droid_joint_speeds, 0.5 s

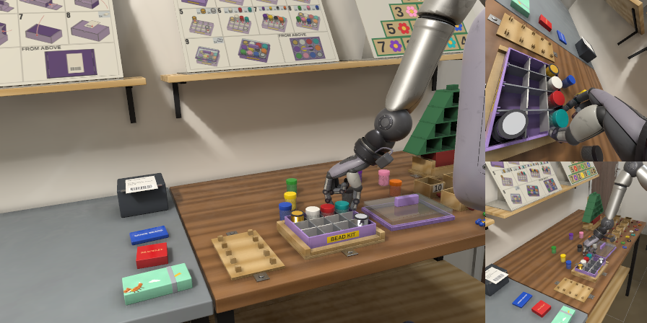R joints 133 21 6 123 -22 19 -24, 449 -125 49, 0 0 -100, 87 50 0, 22, tips 12 15 105, 13 63 105, 6 37 58, -8 34 52. Torso joints 765. Base. Camera -98 452 367, 83 -50 -26, -53 -84 -7

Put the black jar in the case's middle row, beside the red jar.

[0.21, 0.30, 0.02, -0.09, -0.25, -0.42, -0.08, 0.69, 0.000, -0.003, 0.000, 0.000, 0.004, 0.000, 0.000, 0.000, 0.005, 0.000, 0.000, 0.005, 0.000, 0.000, 0.000, 0.000]
